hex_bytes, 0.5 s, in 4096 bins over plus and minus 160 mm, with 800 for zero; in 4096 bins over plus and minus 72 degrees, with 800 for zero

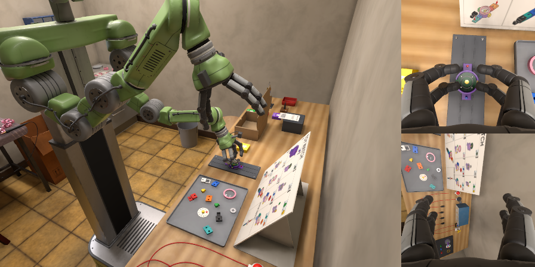R 65 262 498, 42 90 -9, 84 -42 -35, 126, tips 18 -74 147, 18 74 147, -18 74 147, -18 -74 147. L 141 699 857, 45 87 -22, -44 0 -90, 28, tips 18 22 131, 18 -22 130, -18 -22 130, -18 22 130. Base. Camera 748, -3 53 85, 100 5 0

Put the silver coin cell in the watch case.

80180080080080080000080080080080080080080080080080080080093ABF489B7C7773872C77800800800800800800800800800800800800800800800
